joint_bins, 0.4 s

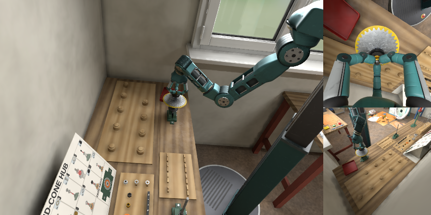R joints -22 24 100 -41 -108 -123, 500 100 195, 0 1 -100, -60 80 0, 11, tips 0 -13 136, 12 7 136, -12 7 136. Torso joints 728. Base. Camera -7 928 914, 44 -61 -66, -75 -65 11

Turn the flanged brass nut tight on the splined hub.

127 133 119 119 114 151 0 128 129 127 126 127 126 130 127 127 128 128 128 128
